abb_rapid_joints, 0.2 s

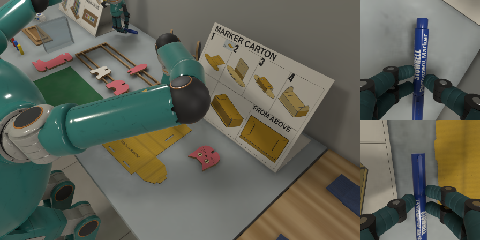R joints 131 75 -95 111 -84 75 66, 534 -198 53, 14 0 -99, -99 5 -14, 10, tips 0 -13 145, 12 14 146, -12 13 147. L joints 117 64 -79 53 -90 80 37, 717 367 53, 20 7 -98, 91 35 21, 10, tips 0 13 145, 12 -14 146, -12 -14 146. Torso joints 305. Base. Camera 32 -747 712, 48 52 -71, 73 -69 -1
T_ROB_R: MoveAbsJ [131.2,75.1,-94.8,110.9,-84.5,74.7,66.0], vmax, fine, tool0;
T_ROB_R: g_MoveTo 9.9;
T_ROB_R: Set_thumb [0.0,-13.5,145.0];
T_ROB_R: Set_index [11.5,13.8,146.2];
T_ROB_R: Set_middle [-11.5,13.3,146.8];
T_ROB_L: MoveAbsJ [116.9,63.7,-79.2,53.4,-90.0,80.4,37.3], vmax, fine, tool0;
T_ROB_L: g_MoveTo 9.9;
T_ROB_L: Set_thumb [0.0,12.8,144.8];
T_ROB_L: Set_index [11.5,-14.2,146.1];
T_ROB_L: Set_middle [-11.5,-14.2,146.3];
Set_torso [305.3];
Set_base [0.0,0.0,0.0];

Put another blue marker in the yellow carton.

T_ROB_R: MoveAbsJ [135.6,75.5,-93.6,115.8,-81.9,77.7,69.4], vmax, fine, tool0;
T_ROB_R: g_MoveTo 0.0;
T_ROB_R: Set_thumb [0.0,-1.8,139.9];
T_ROB_R: Set_index [11.5,4.1,142.8];
T_ROB_R: Set_middle [-11.5,3.0,142.9];
T_ROB_L: MoveAbsJ [119.6,68.8,-80.5,65.9,-89.0,82.0,43.2], vmax, fine, tool0;
T_ROB_L: g_MoveTo 0.0;
T_ROB_L: Set_thumb [0.0,1.0,139.6];
T_ROB_L: Set_index [11.5,-5.3,143.0];
T_ROB_L: Set_middle [-11.5,-5.2,143.2];
Set_base [-0.1,0.0,0.0];
